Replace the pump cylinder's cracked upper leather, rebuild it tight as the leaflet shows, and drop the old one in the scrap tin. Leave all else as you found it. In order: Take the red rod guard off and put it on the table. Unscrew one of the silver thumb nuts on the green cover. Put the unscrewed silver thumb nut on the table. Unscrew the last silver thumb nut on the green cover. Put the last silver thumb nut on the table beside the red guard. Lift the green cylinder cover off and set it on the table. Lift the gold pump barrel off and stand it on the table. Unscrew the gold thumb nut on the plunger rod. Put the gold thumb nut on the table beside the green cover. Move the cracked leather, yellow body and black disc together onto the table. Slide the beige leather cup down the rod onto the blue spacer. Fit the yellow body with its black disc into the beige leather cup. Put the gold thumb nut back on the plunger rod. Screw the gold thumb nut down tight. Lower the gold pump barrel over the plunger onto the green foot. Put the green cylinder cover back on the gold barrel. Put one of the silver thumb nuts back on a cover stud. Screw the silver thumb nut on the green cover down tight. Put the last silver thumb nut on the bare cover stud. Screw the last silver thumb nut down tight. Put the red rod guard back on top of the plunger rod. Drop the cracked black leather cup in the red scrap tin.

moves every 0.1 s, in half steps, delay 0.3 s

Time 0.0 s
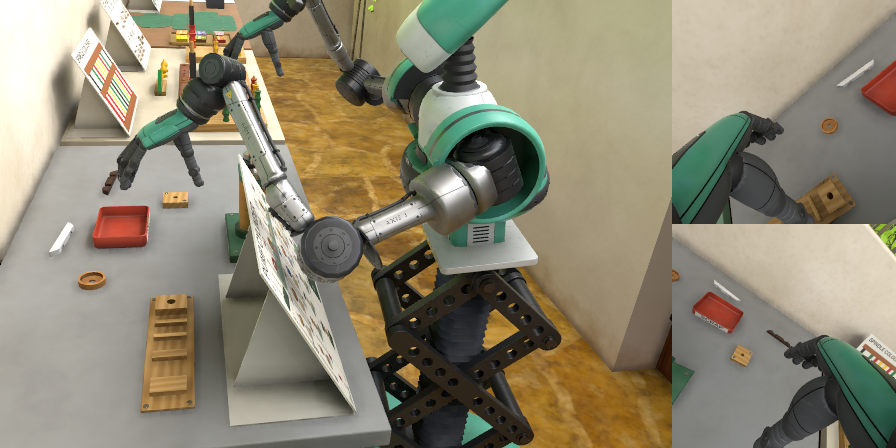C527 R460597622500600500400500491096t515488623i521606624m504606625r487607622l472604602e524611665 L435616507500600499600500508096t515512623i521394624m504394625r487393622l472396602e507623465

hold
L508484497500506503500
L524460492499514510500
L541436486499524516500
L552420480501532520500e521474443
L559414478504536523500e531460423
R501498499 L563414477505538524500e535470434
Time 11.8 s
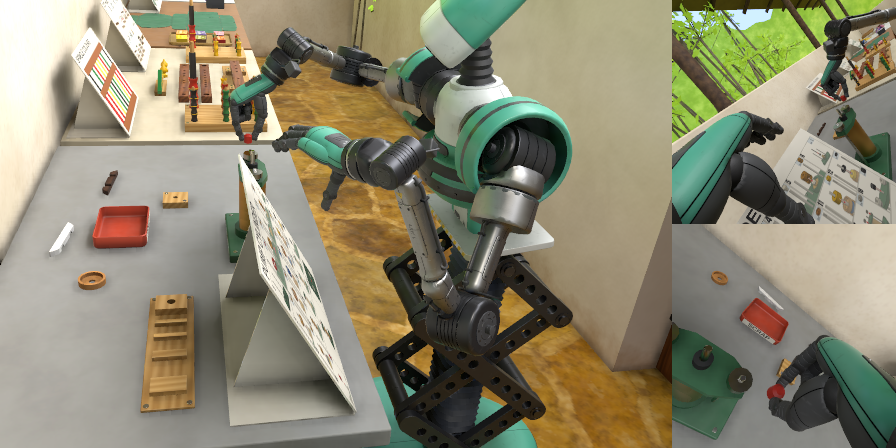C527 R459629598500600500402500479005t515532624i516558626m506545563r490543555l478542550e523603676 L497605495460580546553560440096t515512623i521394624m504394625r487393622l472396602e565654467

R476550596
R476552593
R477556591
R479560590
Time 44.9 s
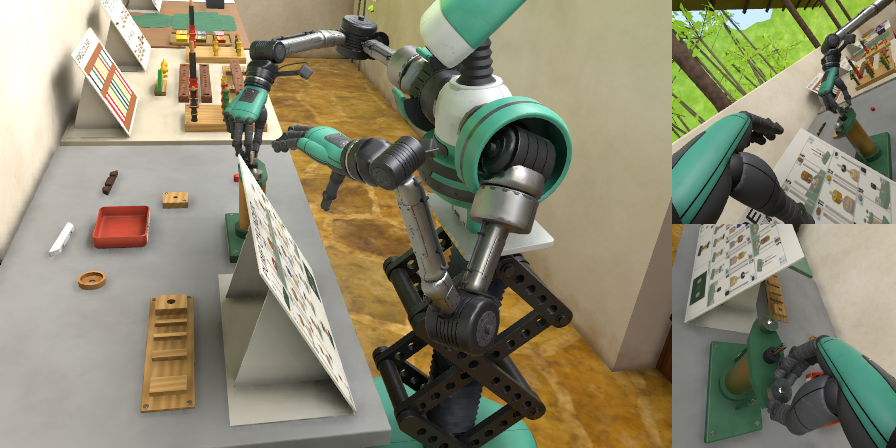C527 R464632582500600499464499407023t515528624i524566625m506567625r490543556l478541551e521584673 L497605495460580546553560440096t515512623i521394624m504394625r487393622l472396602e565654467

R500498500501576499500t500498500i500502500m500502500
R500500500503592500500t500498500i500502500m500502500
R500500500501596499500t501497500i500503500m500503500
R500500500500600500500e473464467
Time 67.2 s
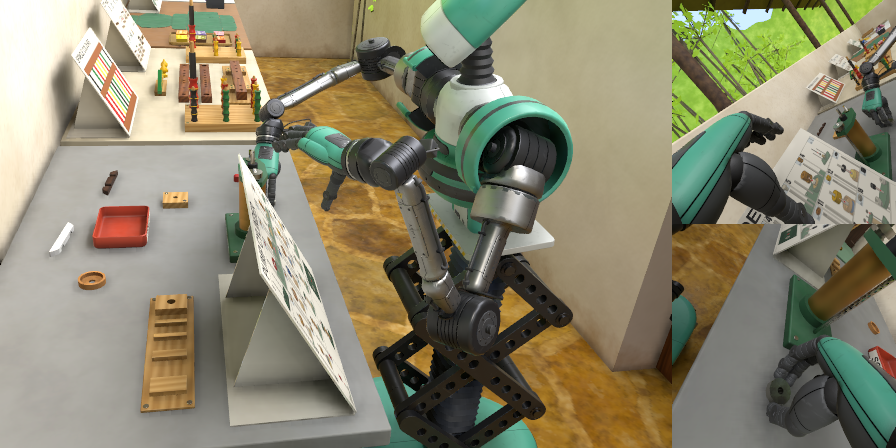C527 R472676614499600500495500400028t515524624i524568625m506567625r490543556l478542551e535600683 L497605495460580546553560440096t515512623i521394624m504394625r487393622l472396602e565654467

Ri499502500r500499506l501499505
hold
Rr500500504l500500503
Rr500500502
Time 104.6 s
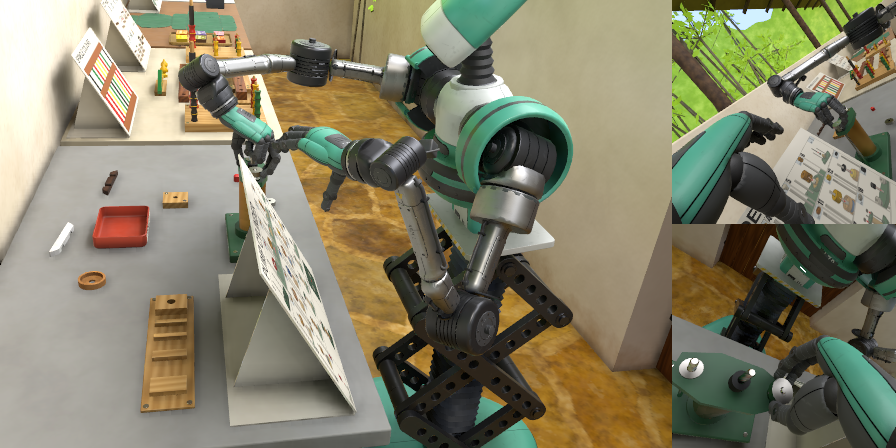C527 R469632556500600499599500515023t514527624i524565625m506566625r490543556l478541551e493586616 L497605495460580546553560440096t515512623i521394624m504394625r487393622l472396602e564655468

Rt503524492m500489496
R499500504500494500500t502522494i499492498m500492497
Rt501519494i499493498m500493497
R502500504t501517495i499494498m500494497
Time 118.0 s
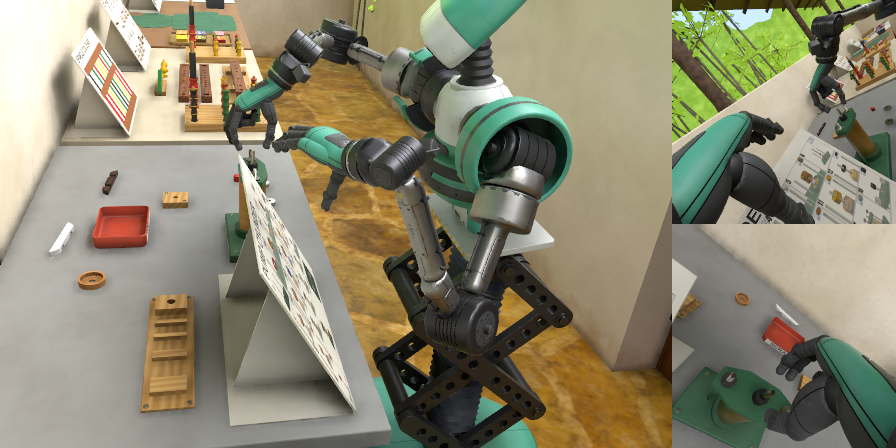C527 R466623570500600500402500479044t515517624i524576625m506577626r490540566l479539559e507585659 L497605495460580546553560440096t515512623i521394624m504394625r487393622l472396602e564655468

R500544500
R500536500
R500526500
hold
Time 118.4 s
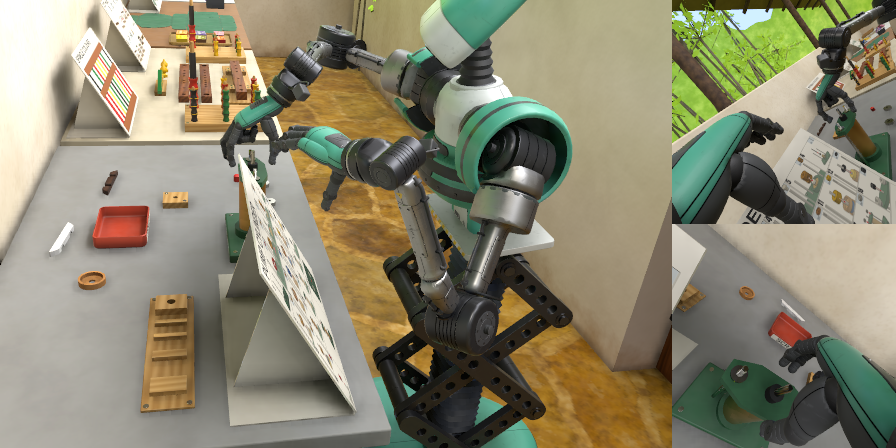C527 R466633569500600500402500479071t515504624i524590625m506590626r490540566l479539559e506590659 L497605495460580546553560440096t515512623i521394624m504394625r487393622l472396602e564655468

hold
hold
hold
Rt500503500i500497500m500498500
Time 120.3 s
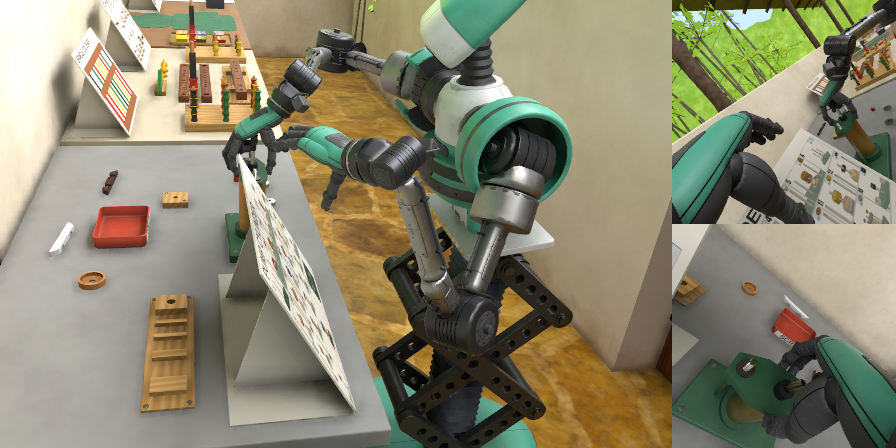C527 R466637569500600500402500479052t515513624i523580625m506580625r490540563l479539556e506591660 L497605495460580546553560440096t515512623i521394624m504394625r487393622l472396602e564655468

R501482501l500500498
R501472501r500501497l500500498
R501466499
R500456500l500501498
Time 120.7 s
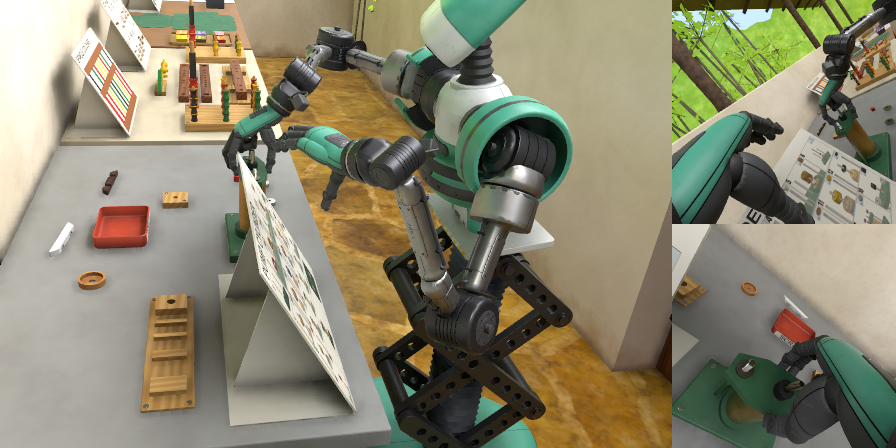C527 R466635569500600500402500479052t515513624i523580625m506580625r490540559l479540554e507589660 L497605495460580546553560440096t515512623i521394624m504394625r487393622l472396602e564654468

R501454501
R501454501r499501499
R501456499
R501458499
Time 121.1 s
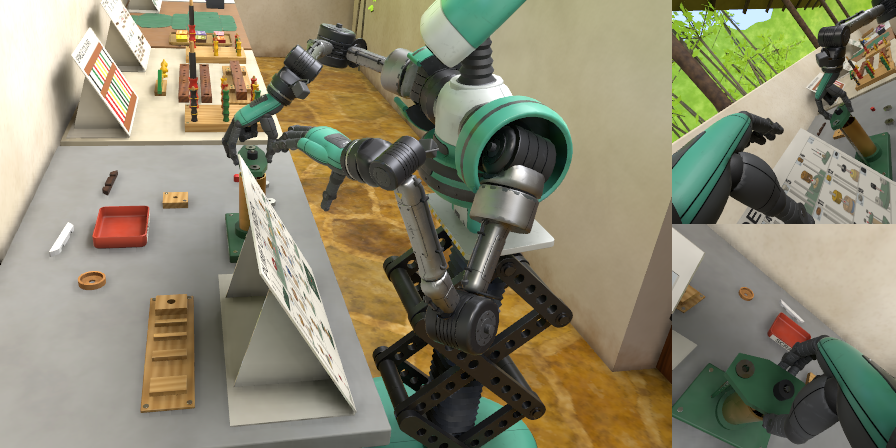C527 R466627569500600500402500479052t515513624i524580625m506580625r491541557l479541552e507587659 L497605495460580546553560440096t515512623i521394624m504394625r487393622l472396602e564654468

R501464499r500502499l500501500
R501476501
R501488501
hold
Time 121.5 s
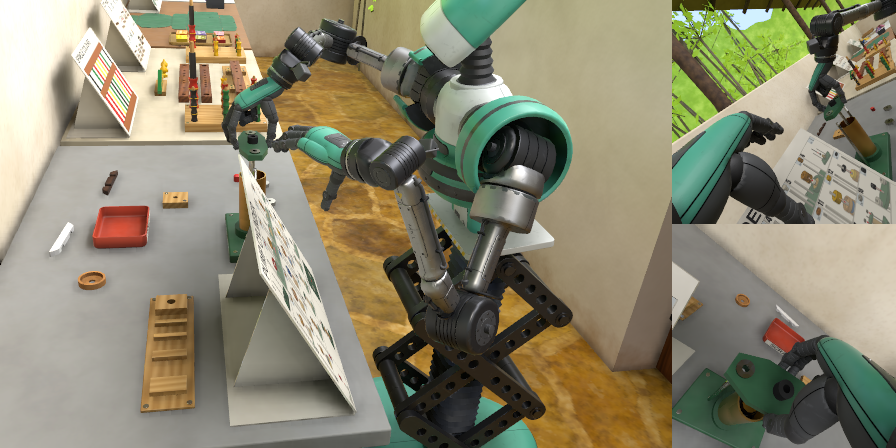C527 R466620569500600500402500479052t515513624i524580625m506580625r490542556l478541551e507584658 L497605495460580546553560440096t515512623i521394624m504394625r487393622l472396602e564654468

hold
R496474516
R490454537
R480464569499500499500e535500547
R472492594e550516561
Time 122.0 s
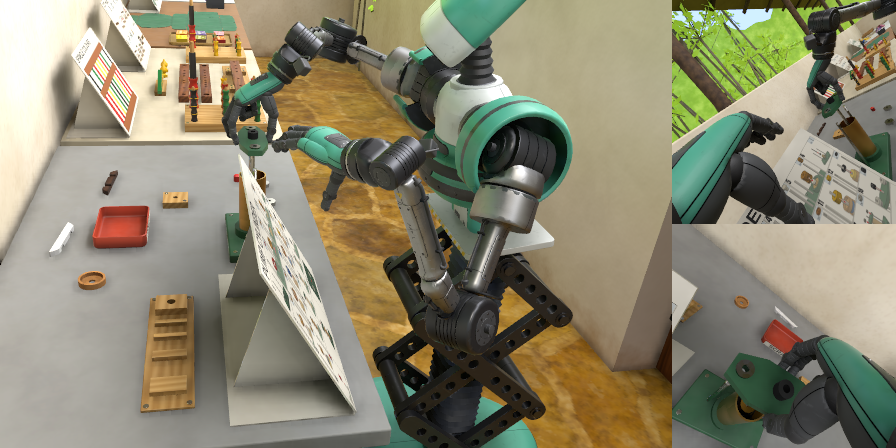C527 R466618569500600500402500479052t515513624i524580625m506580625r490543556l478542551e507584659 L497605495460580546553560440096t515512623i521394624m504394625r487393622l472396602e564654468

R469518603500500497500e557526565
R469538600500500497500e558530558
R470552590499500499500
R474562583
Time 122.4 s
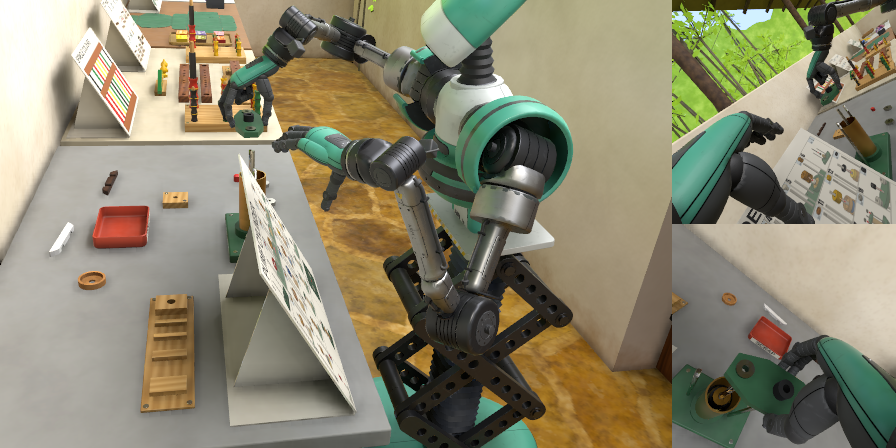C527 R461614585501600499402501479052t515513624i524580625m506580625r490543556l478542551e517587671 L497605495460580546553560440096t515512623i521394624m504394625r487393622l472396602e564655468

R478574573
R481582564500502500500
R485590554
R486594544499500499500
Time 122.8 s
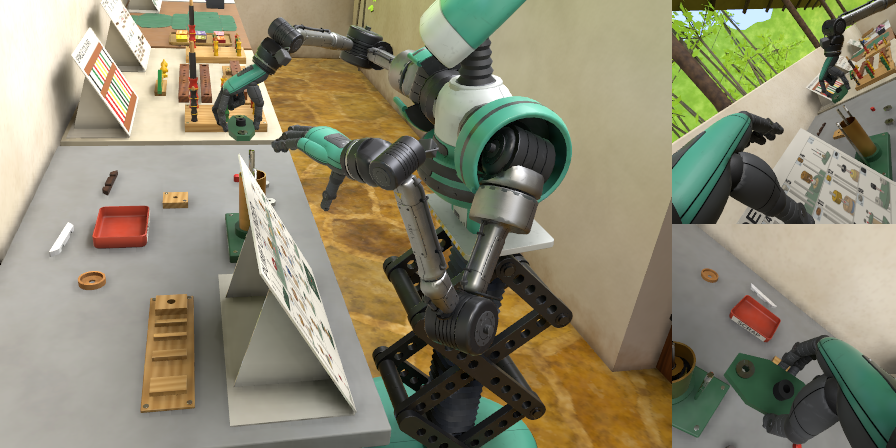C527 R454627605503600499402502479052t515513624i524580625m506580625r490543556l478542551e529594680 L497605495460580546553560440096t515512623i521394624m504394625r487393622l472396602e564655468

R488600533
R492600523
R498592514
R500578506
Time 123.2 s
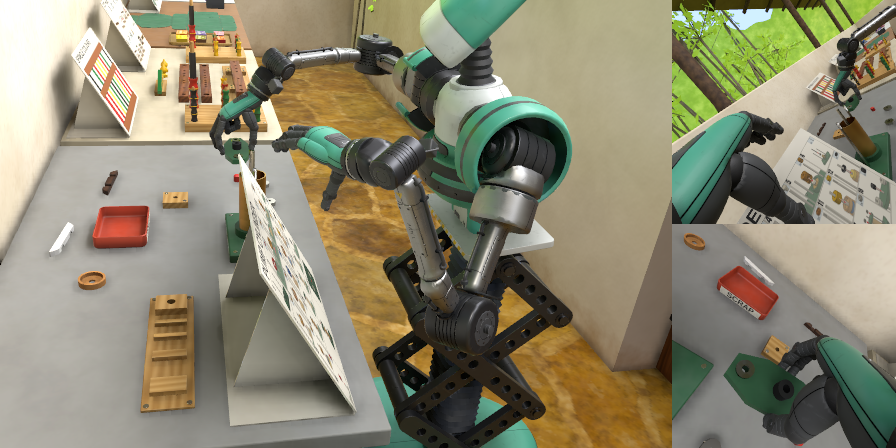C527 R451648616504600498402503479052t515513624i524580625m506580625r490543556l478542551e534598683 L497605495460580546553560440096t515512623i521394624m504394625r487393622l472396602e564655468

R500560500
R501544499e487500493
R501528499e491500495
R500516500
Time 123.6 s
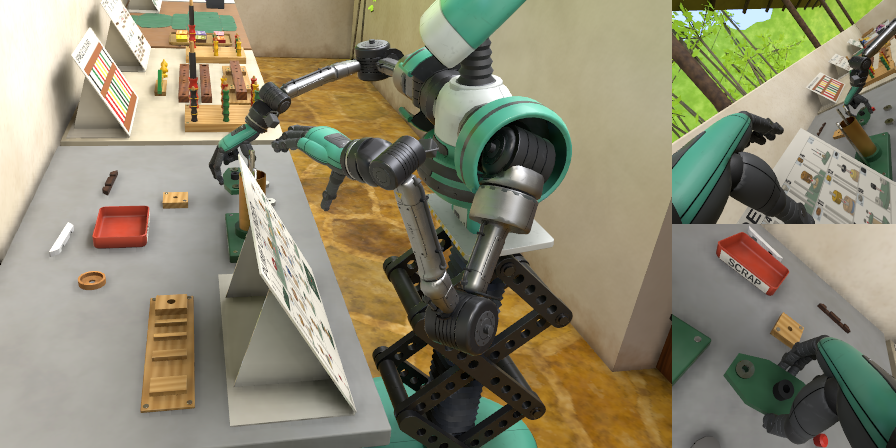C527 R450668619504600498402503479052t515513624i524580625m506580625r490543556l478542551e533601682 L497605495460580545553560440096t515512623i521394624m504394625r487393622l472396602e564655468

R503508500
hold
R501498499
hold
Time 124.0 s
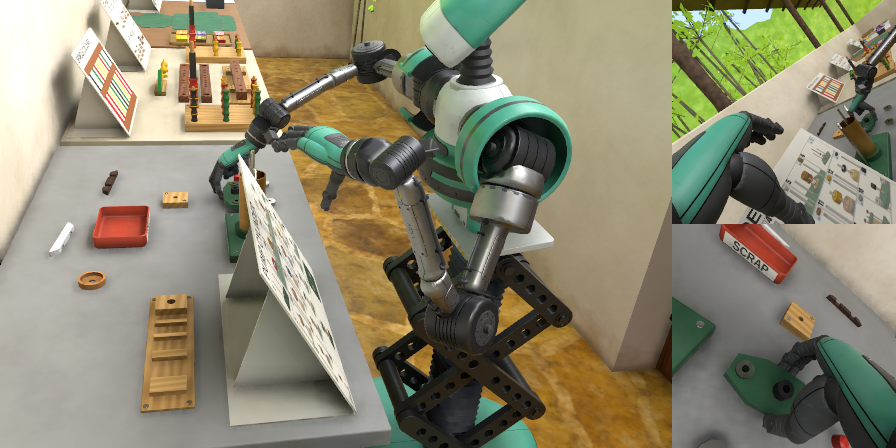C527 R450675619503600498402503479052t515513624i524579625m506579625r490543556l478542551e532602682 L497605495460580546553560440096t515512623i521394624m504394625r487393622l472396602e564654468

R501502499t502531493i499483497m500485497
Rt501511499i500494499m500495499
R501500499t500499500i500501500m500501500
R501500499501500499500t500499500i500501500m500501500
Rt500499500i500502500m500502500
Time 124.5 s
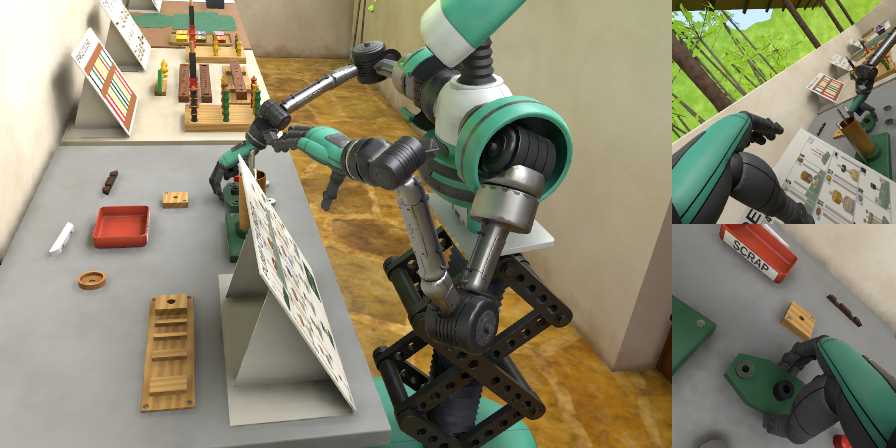C527 R450675619503600498402502479052t515512624i524579625m506580625r490543556l478542551e532602682 L497605495460580546553560440096t515512623i521394624m504394625r487393622l472396602e564654468

Rt500499500i500502500m500502500
Rt501495499i500506500m500505500r500499501l500499501
Rt501491499i500510500m500510500r500500503l500500503
Rt500493500i500508500r500499504l500499504
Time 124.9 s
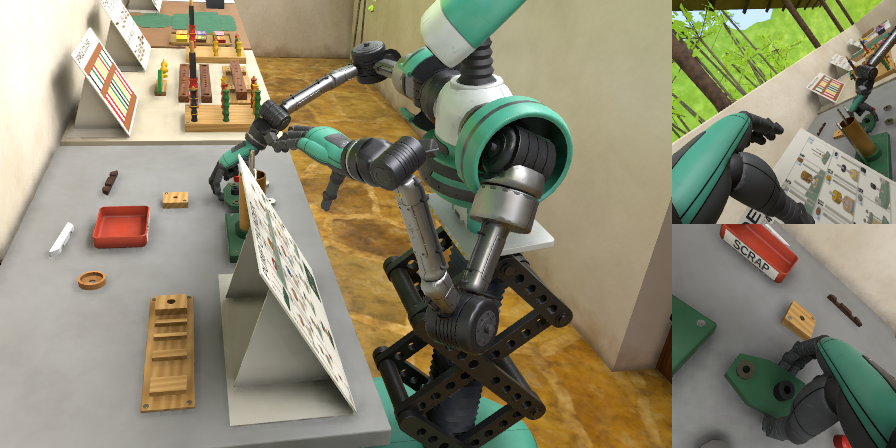C527 R450675619503600498402503479057t514510624i524582625m506582625r490543556l478542551e532602682 L497605495460580546553560440096t515512623i521394624m504394625r487393622l472396602e564655468

Rt500497500i500503500m500504500r500498507l501498506
hold
Rt500501500i500499500m500499500r500500503l500500502
R500494500r500500502l500500502
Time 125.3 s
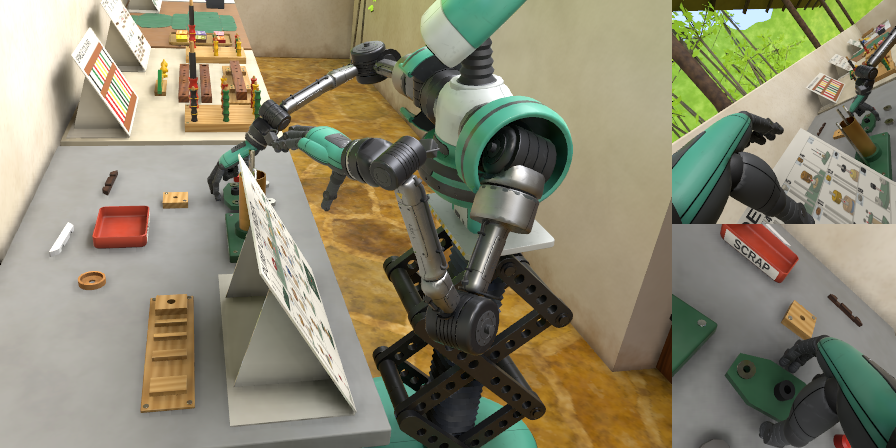C527 R450675619504600498402503479074t515502624i524591625m506591625r490542559l478541555e532602682 L497605495460580546553560440096t515512623i521394624m504394625r487393622l472396602e564654468

R500474500
R501452499
R505434491500496500500r500499501
R509422478500492500500
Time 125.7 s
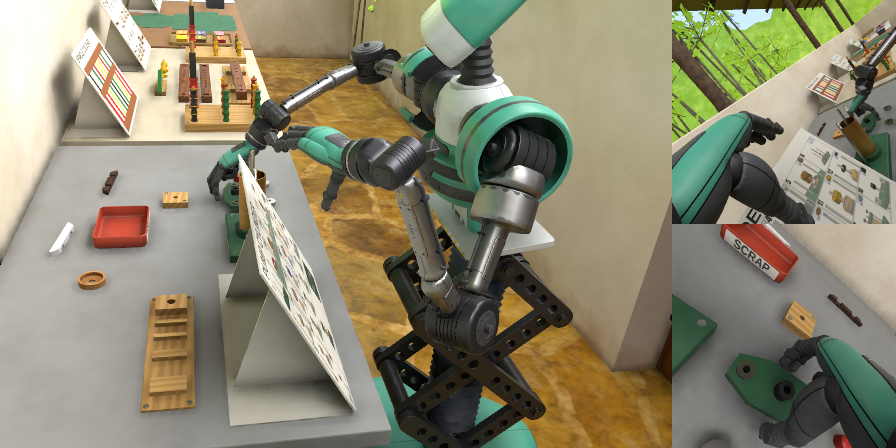C527 R450674619504600498402503479073t515503624i524591625m506591625r490541564l478540559e532601682 L497605495460580546553560440096t515512623i521394624m504394625r487393622l472396602e564655468

R513420460500486500500
R517422444500480500500
R521424437501478501500
R522428433501476501500
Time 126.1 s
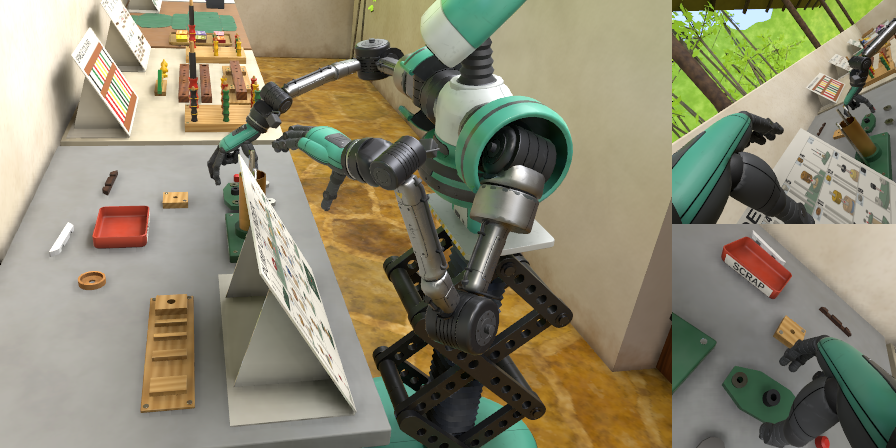C527 R451659615503600498403503475073t515503624i524590625m506591625r490540566l478540559e533599683 L497605495460580546553560440096t515512623i521394624m504394625r487393622l472396602e564654468

R525430430500474500500e468480481
R525434427500474500500e464474477
R526436426499474501500e462478473
R524440424499472501500
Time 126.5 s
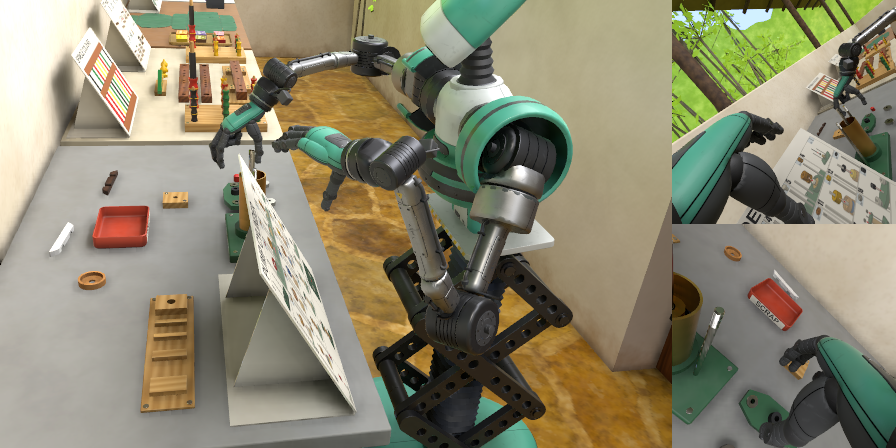C527 R456643601502600500409502459073t515503624i524590625m506591625r490540566l478540559e528596680 L497605495460580546553560440096t515512623i521394624m504394625r487393622l472396602e564654468

R524442424499472501500
R525446427500474500500
R523456434500478500500
R518468443499480501500
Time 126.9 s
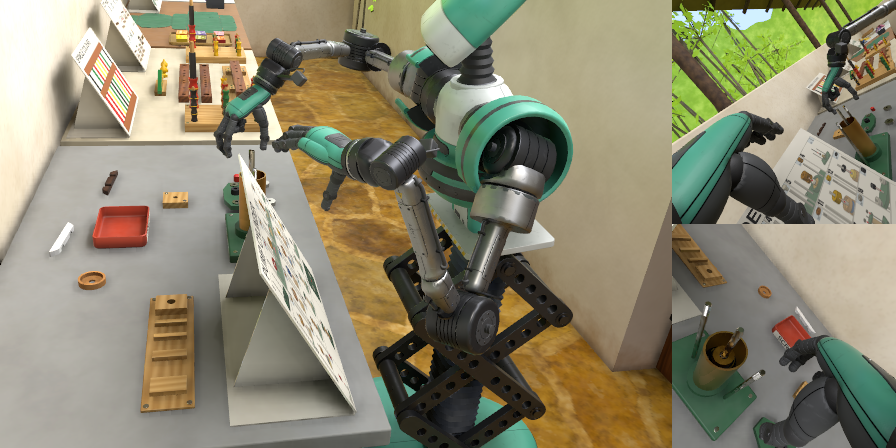C527 R461630585501600500419501441073t515503624i524590625m506591625r490540566l478540559e519592673 L497605495460580545553560440096t515512623i521394624m504394625r487393622l472396602e565654468

R514486459499484501500
R509500473499490501500e488492486
R505504489
hold
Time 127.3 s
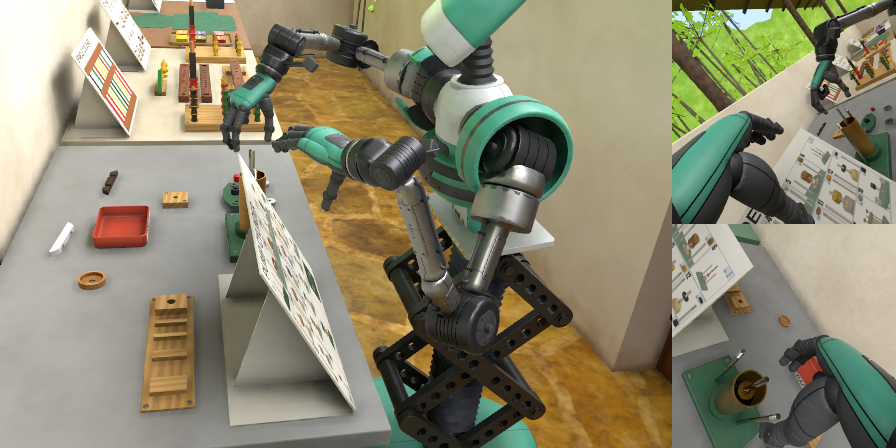C527 R465621571500600500430500429073t515503624i524590625m506591625r490540566l478540559e513589667 L497605495460580546553560440096t515512623i521394624m504394625r487393622l472396602e564654468

hold
R500500500
hold
hold
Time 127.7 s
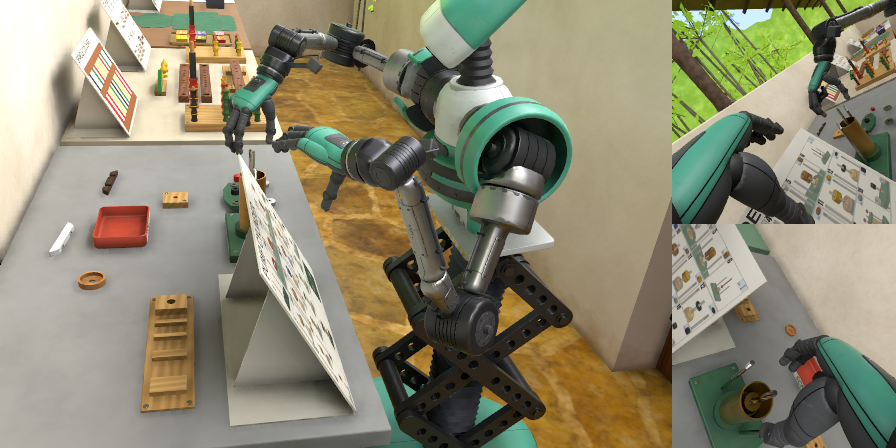C527 R466622569500600500432500427073t515503624i524590625m506591625r490540566l478540559e512588666 L497605495460580545553560440096t515512623i521394624m504394625r487393622l472396602e564655468

hold
R499500501
hold
R500500500
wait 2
R500520500
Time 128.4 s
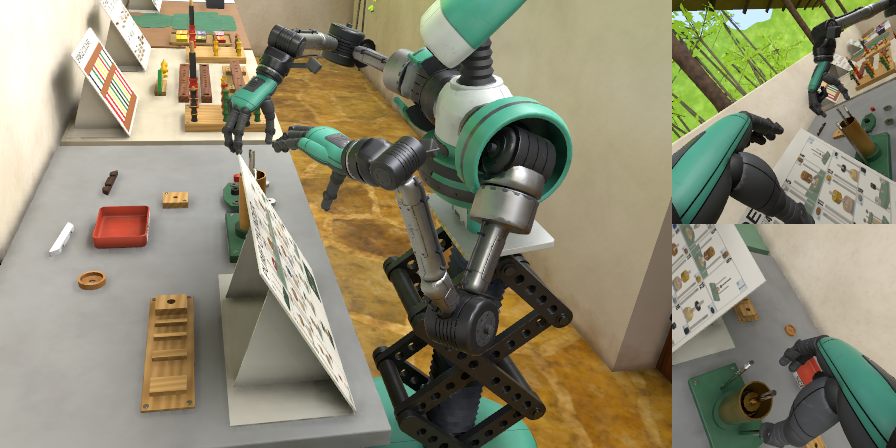C527 R466622569500600500432500427073t515503624i524590625m506591625r490540566l478540559e512588666 L497605495460580546553560440096t515512623i521394624m504394625r487393622l472396602e564655468

R500542500
R500554500
R500556500
R500550500
R500540500
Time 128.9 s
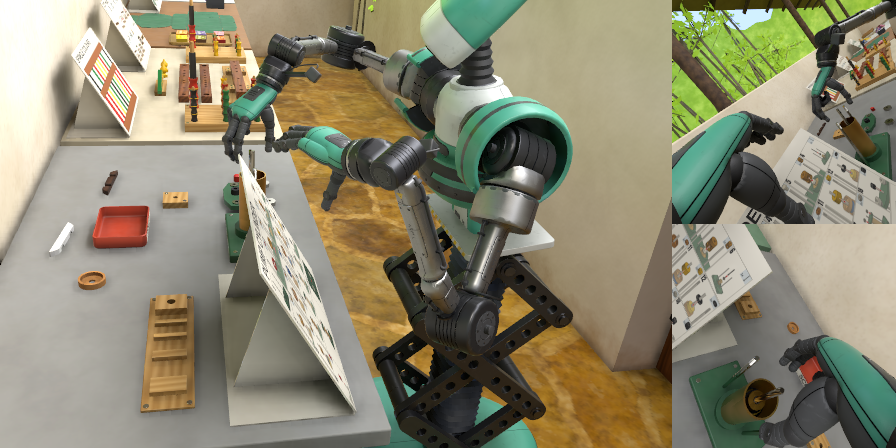C527 R466629569500600500432500427073t515503624i524590625m506591625r490540566l478540559e512591667 L497605495460580546553560440096t515512623i521394624m504394625r487393622l472396602e564655468

R500534500
R501528501
R501516501
hold
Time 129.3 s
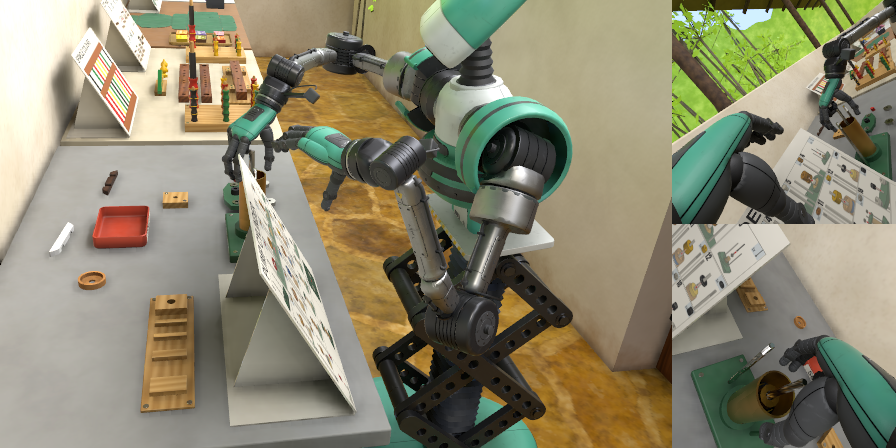C527 R466639569500600500432500427073t515503624i524590625m506591625r490540566l478540559e512594667 L497605495460580546553560440096t515512623i521394624m504394625r487393622l472396602e564655468

hold
R501498499
hold
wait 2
R500498500
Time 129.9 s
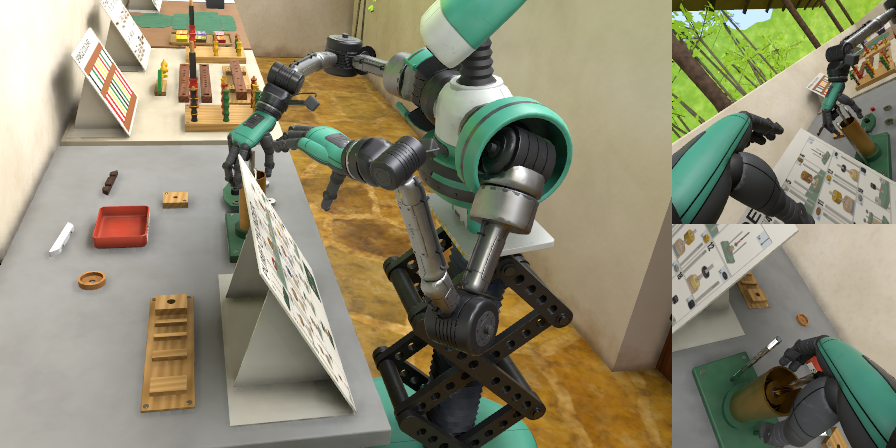C527 R466641569500600500432500427073t515503624i524590625m506591625r490540566l478540559e513595667 L497605495460580546553560440096t515512623i521394624m504394625r487393622l472396602e564655468

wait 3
Rt500507500i500495500m500495500
hold
Rt500506500i500495500m500495500
Rt500505500i500495500m500495500
Rt500505500i500495500m500495500
Ri500495500m500495500
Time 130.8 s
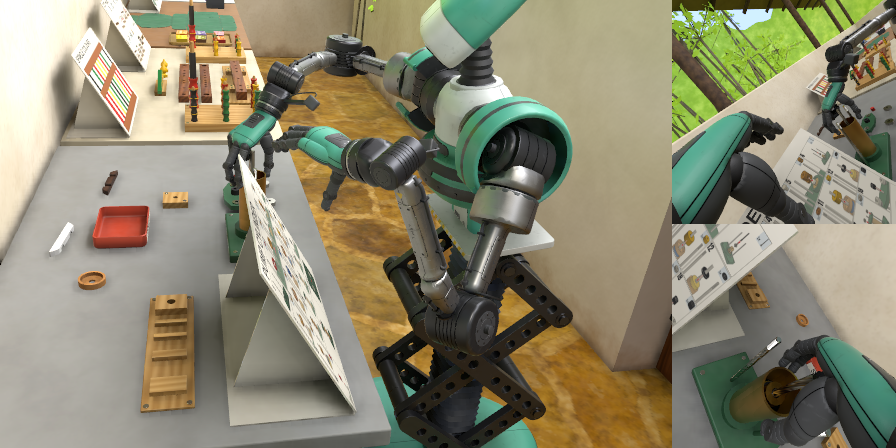C527 R466641569500600500432500427063t515509624i524586625m506586625r490540566l478540559e513595667 L497605495460580546553560440096t515512623i521394624m504394625r487393622l472396602e564655468

Rt500499500i500495500m500495500
Rt500499500i500500499m500495500
Rt501507500i500498500m500498500
Rt501520498i499493500m500494499r500501498l501500498
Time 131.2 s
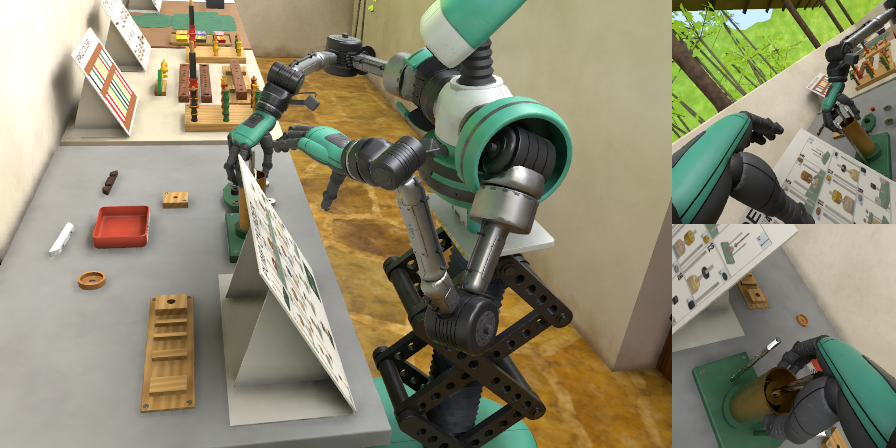C527 R466641569500600500432500427054t515511624i524580625m506580625r490540566l478540559e513595667 L497605495460580546553560440096t515512623i521394624m504394625r487393622l472396602e564655468

Rt502531494i499486498m500488496r500500497
R500498500t502532493i499484498m500485496r500500497l501500497
R500496500t503533492i499482497m500483495r500500497
R500492500r500500497l500500498
R500488500r500500497l500500498
